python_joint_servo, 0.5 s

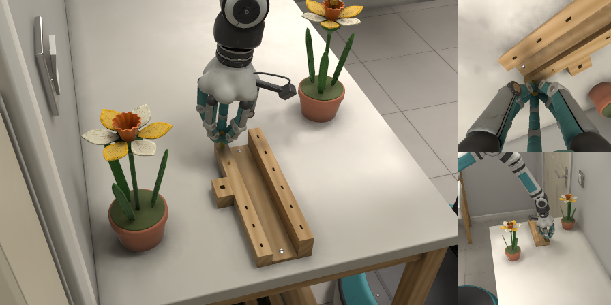R joints 6 54 96 4 22 -12, 638 -56 66, 14 1 -99, 99 4 14, 10, tips 0 -12 148, 12 -4 148, 8 11 148, -8 10 149, -12 -4 148. Torso joints 807. Base. Camera 828 668 704, -20 -71 -68, -96 27 0
arm.servo_j([0.109, 0.947, 1.677, 0.069, 0.376, -0.214])
arm.gripper.move(0.010)
arm.move_thumb(0.000, -0.012, 0.148)
arm.move_index(0.012, -0.004, 0.148)
arm.move_middle(0.008, 0.011, 0.148)
arm.move_ring(-0.008, 0.010, 0.149)
arm.move_little(-0.012, -0.004, 0.148)
torso.move(0.807)
base.move(0.000, 0.000, 0.000)

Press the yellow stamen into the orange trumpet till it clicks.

arm.servo_j([0.109, 0.915, 1.693, 0.066, 0.392, -0.211])
arm.gripper.move(0.004)
arm.move_thumb(0.000, 0.006, 0.137)
arm.move_index(-0.013, 0.004, 0.131)
arm.move_middle(-0.007, -0.010, 0.131)
arm.move_ring(0.008, -0.011, 0.132)
arm.move_little(0.011, 0.003, 0.132)
